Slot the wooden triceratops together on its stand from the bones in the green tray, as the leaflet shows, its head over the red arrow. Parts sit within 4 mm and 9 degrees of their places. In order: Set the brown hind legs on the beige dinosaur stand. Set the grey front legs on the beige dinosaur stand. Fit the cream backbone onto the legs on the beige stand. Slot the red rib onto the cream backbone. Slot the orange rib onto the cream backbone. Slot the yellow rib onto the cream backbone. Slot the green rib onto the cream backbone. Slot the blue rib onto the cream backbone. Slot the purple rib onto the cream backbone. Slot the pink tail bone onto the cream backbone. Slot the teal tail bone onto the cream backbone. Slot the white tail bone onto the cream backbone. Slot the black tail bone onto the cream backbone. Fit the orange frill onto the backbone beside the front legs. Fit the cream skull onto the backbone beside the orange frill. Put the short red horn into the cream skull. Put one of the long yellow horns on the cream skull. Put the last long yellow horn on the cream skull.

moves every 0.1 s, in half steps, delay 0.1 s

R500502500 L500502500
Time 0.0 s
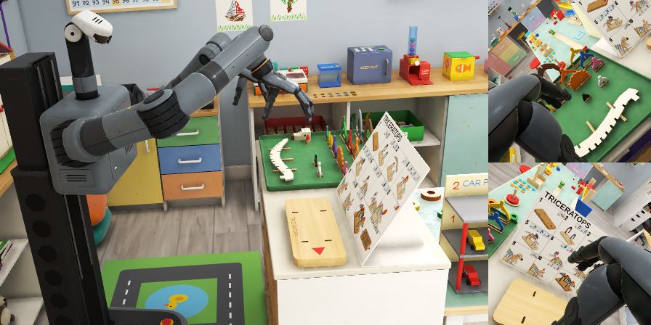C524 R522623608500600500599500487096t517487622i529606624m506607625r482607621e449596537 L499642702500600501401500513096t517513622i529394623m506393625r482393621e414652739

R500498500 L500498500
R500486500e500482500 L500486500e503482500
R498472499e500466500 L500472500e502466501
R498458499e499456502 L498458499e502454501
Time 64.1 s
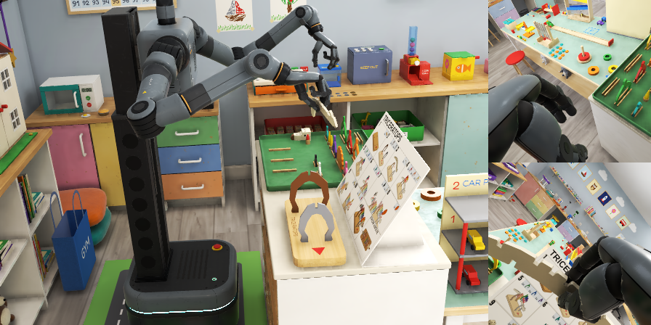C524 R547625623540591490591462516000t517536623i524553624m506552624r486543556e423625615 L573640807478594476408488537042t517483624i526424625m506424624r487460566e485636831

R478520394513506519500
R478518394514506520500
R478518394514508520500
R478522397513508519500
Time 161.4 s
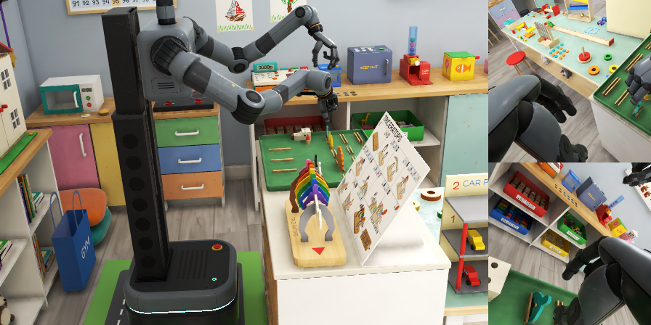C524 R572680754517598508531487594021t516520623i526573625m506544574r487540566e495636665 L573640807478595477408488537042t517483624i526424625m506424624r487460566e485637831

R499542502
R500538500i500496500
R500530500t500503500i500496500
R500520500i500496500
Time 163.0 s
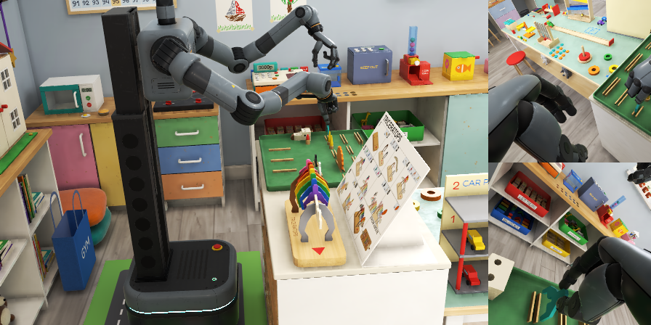C524 R572678755517598508530487595002t517531624i524556625m506544574r487540566e495636665 L573640807478595477408488537042t517483624i526424625m506424624r487460566e485637831

R500482500t501510497
R500494500i499491497m500500497r500500497
Rm500500497r500500497
Rt502509498m500500497
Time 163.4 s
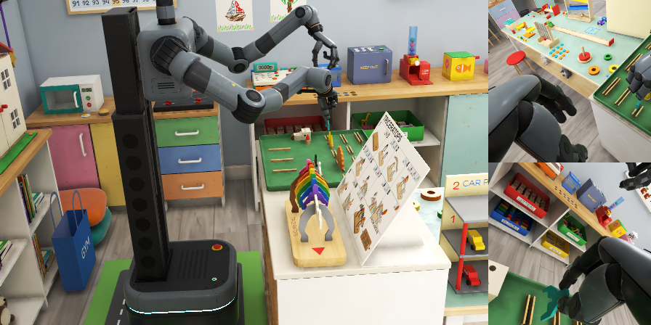C524 R572676755517598508530487595000t516533623i524555625m506544571r487540563e495635664 L573640807478595477408488537042t517483624i526424625m506424624r487460566e485637831

R500498500m500500497r500500497
R498478493500502500500
R494458479500508500500m500500497r500500497
R486460449500518500500e483490446
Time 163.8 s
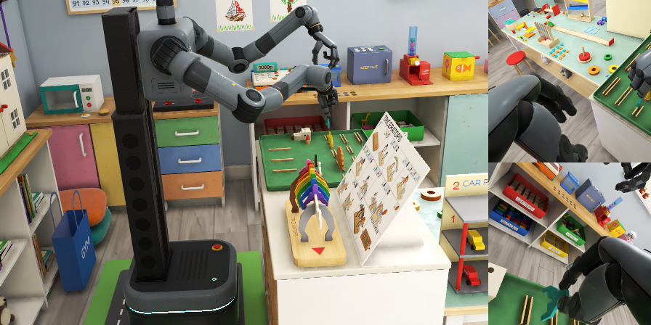C524 R571671753517598507532487594000t516533623i524555625m506544567r487540559e495634662 L573640807478595477408488537042t517483624i526424625m506424624r487460566e485637831

R478472415500528500500
R472484397500532500500t503509497m500501498r500501499
R472490394500534500500
R474492398499536502500
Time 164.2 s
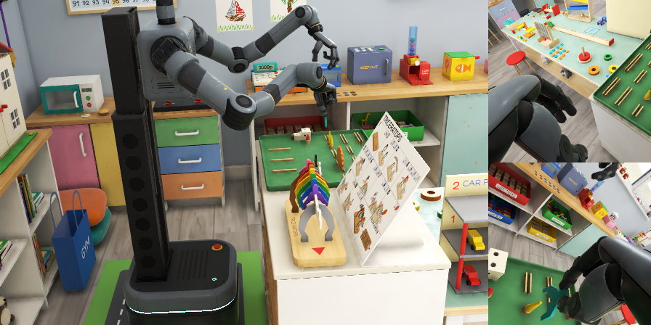C524 R566666732519598503553487584000t516533623i524555625m506545565r487541558e485635645 L573639807478595477408488537042t517483624i526424625m506424624r487460566e485636831

R474494398499536502500i499491496m500500499r500501499
R474494396500534500500
R472492394500534500500
R472492394500536503500
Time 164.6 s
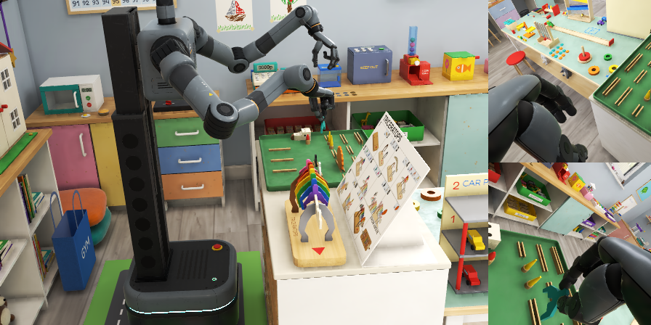C524 R561664710519598499573487567001t516533623i524555624m506545564r487542557e471635632 L573640807478595476408488537042t517483624i526424625m506424624r487460566e485636831

R474492396500536503500
R475494397499536502500
R474494396499536502500
R475492394499534502500
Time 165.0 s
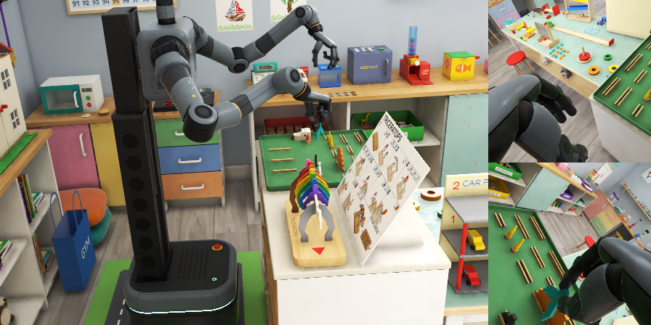C524 R555661687517598494588487545001t516533623i524555624m506545564r487542557e456632622 L573640807478595476408488537042t517483624i526424625m506424624r487460566e485636831

R474492396498534499500
R474492396500536500500
R474492396499536502500
R475494394499536502500
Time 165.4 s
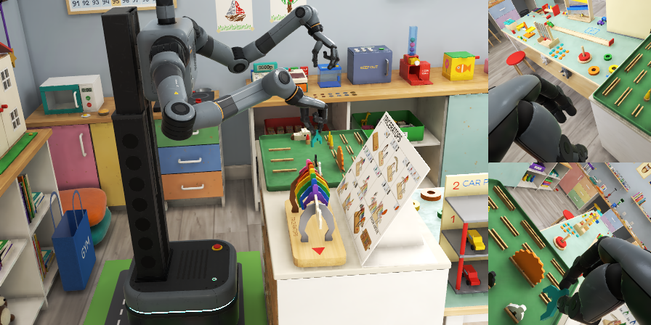C524 R550659664516598490597487521001t516533623i524555624m506545564r487542557e442626616 L573639807478595476408488537042t517483624i526424625m506424624r487460566e485636831

R475494394499536502500
R475492394499536502500
R474492396499536502500
R473492393500536500500
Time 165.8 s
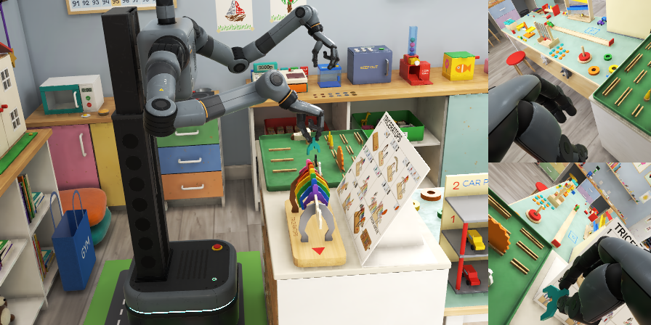C524 R544657642512598486599487495001t516533623i524555624m506545564r487542557e431623614 L573640807478595477408488537042t517483624i526424625m506424624r487460566e485636831

R473494393500536500500
R475494394497536500500e469494500
R477494401499534502500e474494499
R481494418499528502500e482496500
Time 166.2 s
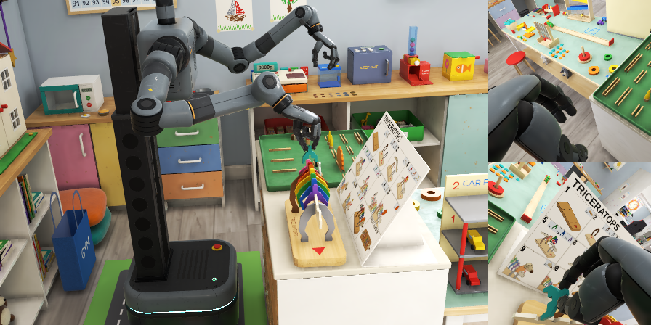C524 R539655622509598484595487473001t516533623i524555624m506545564r487542557e425623614 L573640807478595477408488537042t517483624i526424625m506424624r487460566e485637831

R485498440499520502500
R492500467499510502500
hold
hold
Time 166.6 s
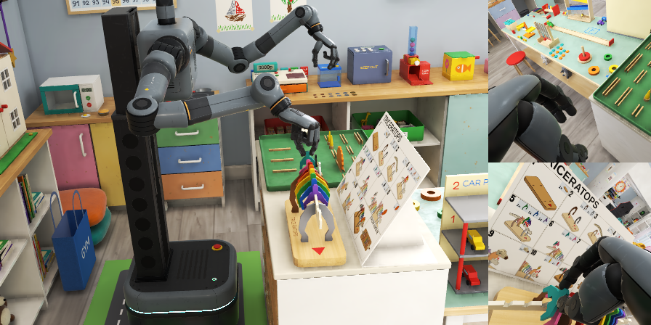C524 R537654611506598483592488462001t516533623i524555624m506545564r487542557e422622614 L573639807478595477408488537042t517483624i526424625m506424624r487460566e485636831

R500502500498502499500
hold
R499504502500500500500
hold
R500506500500498500500
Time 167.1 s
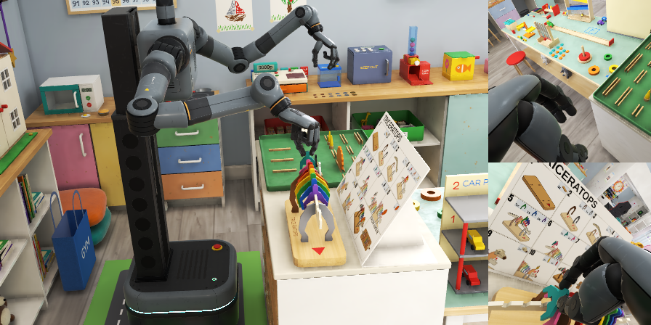C524 R536654611507598482591487461001t516533623i524555624m506545564r487542557e422623614 L573640807478595477408488537042t517483624i526424625m506424624r487460566e485636831

R500512500500496500500
R500516500
R500516500
R500518500
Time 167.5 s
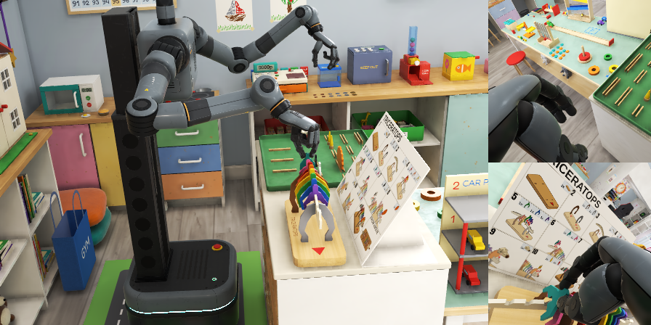C524 R537656611507598483592487463001t516533623i524555624m506545564r487542557e421623615 L573640807478595477408488537042t517483624i526424625m506424624r487460566e485636831

R500522500
R500524500
R500524500
R500516500
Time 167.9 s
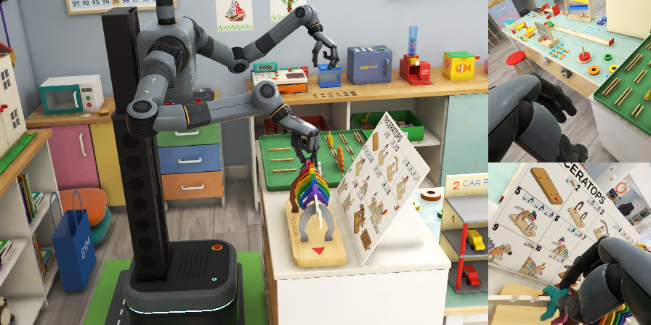C524 R537660611507598483592487463001t516533623i524555624m506545564r487542557e421625615 L573640807478595477408488537042t517483624i526424625m506424624r487460566e485636831

hold
hold
Rt502505499i500496498
Rt500501500i500499500
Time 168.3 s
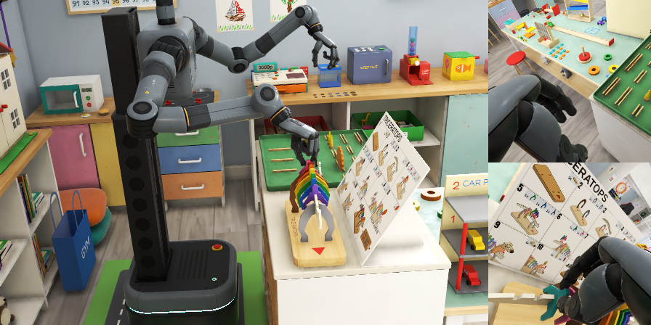C524 R537661611507598482592487463001t516533623i524555624m506545564r487542557e421625616 L573639807478595477408488537042t517483624i526424625m506424624r487460566e485636831

Rt500499500i500501500
Rt500498500i500501500
Rt500498500i500502500
R500502500t500497500i500503500
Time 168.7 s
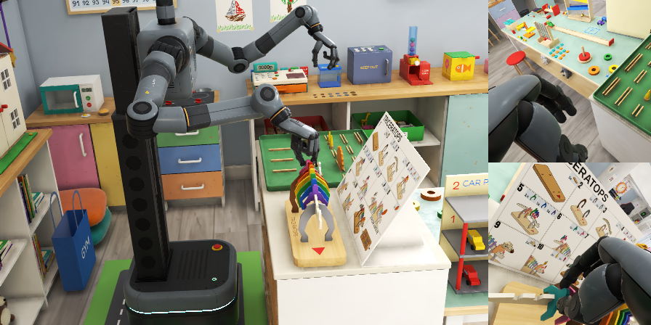C524 R536661611507598483592487463004t516531623i524557625m506545564r487542557e421625616 L573640807478595477408488537042t517483624i526424625m506424624r487460566e485636831

Rt500497500
Rt500498500i500505500m500499504r500499503
Rt501500500m500499507r500499505
Ri501504500m500499507r500500506
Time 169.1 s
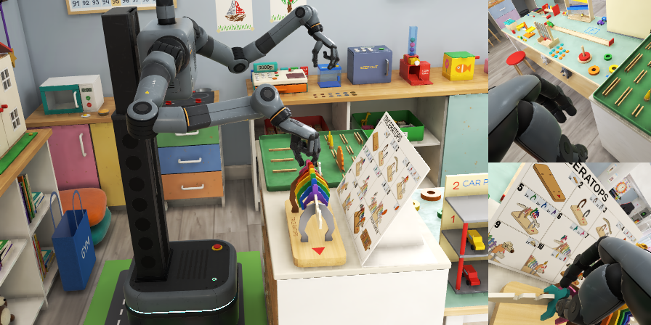C524 R536661611507598483592487463008t516528623i525561625m506544566r487541558e421625616 L573640807478595477408488537042t517483624i526424625m506424624r487460566e485636831

Rm500500506r500499506
Rm500500504r500499505
Rm500501503
Rr500500502
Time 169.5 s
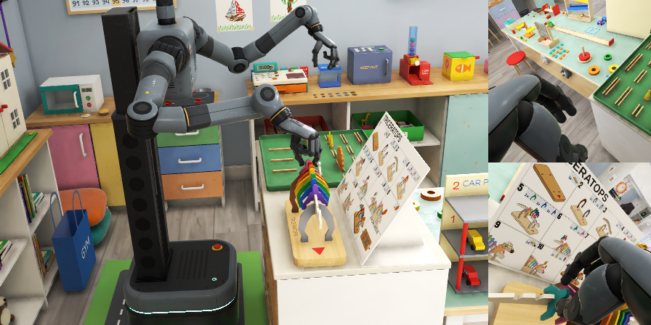C524 R537661611507598483592487463009t517529623i525564625m506543573r487540565e421625616 L573640807478595477408488537042t517483624i526424625m506424624r487460566e485636831

Rm500500501
Rm500500501
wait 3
R501504511500492500500t500493501i501507501
R505508522499482502500t500491501i501509501
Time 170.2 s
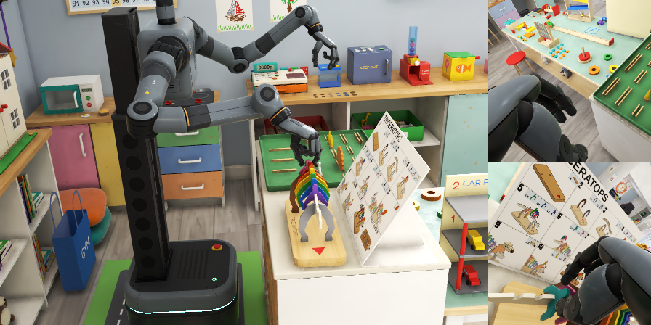C524 R537661612507598483592487464009t517529623i525564625m506544575r487540567e421625616 L573640807478595477408488537042t517483624i526424625m506424624r487460566e485636831

R508512533497474500500
R510516543496468499500t500496500i500503500
R512516547496466499500
R512516547496464499500
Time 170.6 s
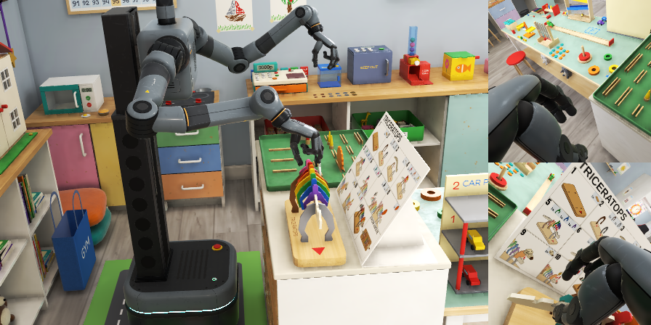C524 R539664619510598482598487483021t517520624i526572625m506544575r487540567e421624615 L573640807478595477408488537042t517483624i526424625m506424624r487460566e485636831

R512516547496464499500
R512518547496464499500e511476491
R513516546496464499500e515474489
R512516544497464500500
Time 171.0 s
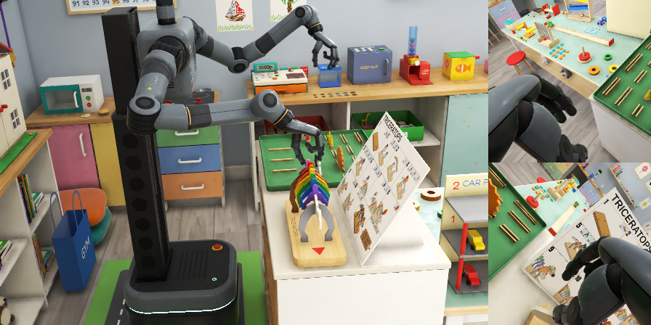C524 R542667631517597481598486514021t517520624i526572625m506544575r487540567e423620613 L573640807478595477408488537042t517483624i526424625m506424624r487460566e485637831

R512518544497466500500
R512516547496466499500
R512516547496464499500
R513516546497464500500
